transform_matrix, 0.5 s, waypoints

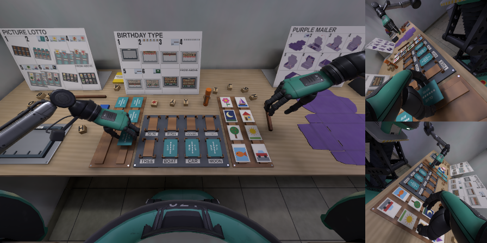R 397 -333 169, 1 0 -100, 0 100 0, 44, tips 15 17 124, 24 76 125, 6 77 125, -10 40 67, -21 39 59. L 358 227 57, 0 0 -100, -1 100 0, 52, tips 15 -12 124, 24 -80 125, 7 -80 125, -10 -41 59, -22 -41 53. Base. Head 0 48. Camera 127 0 493, 57 0 -82, 0 -100 0
right matrix: -1.000 0.003 0.010 0.397 0.003 1.000 0.000 -0.333 -0.010 0.000 -1.000 0.169; gripper: 0.044; thumb: 0.015 0.017 0.124; index: 0.024 0.076 0.125; middle: 0.006 0.077 0.125; ring: -0.010 0.040 0.067; little: -0.021 0.039 0.059
left matrix: -1.000 -0.012 0.001 0.358 -0.012 1.000 -0.002 0.227 -0.001 -0.002 -1.000 0.057; gripper: 0.052; thumb: 0.015 -0.012 0.124; index: 0.024 -0.080 0.125; middle: 0.007 -0.080 0.125; ring: -0.010 -0.041 0.059; little: -0.022 -0.041 0.053
base: 0.000 0.000 0.000
head: 0.001 0.846

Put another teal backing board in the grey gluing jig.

right thumb: 0.015 0.018 0.125; ring: -0.010 0.041 0.066
left matrix: -1.000 -0.002 -0.007 0.325 -0.002 1.000 -0.013 0.141 0.007 -0.013 -1.000 0.051; gripper: 0.038; thumb: 0.015 -0.020 0.123; index: 0.024 -0.077 0.125; middle: 0.006 -0.075 0.124; little: -0.021 -0.041 0.053
head: 0.001 0.844
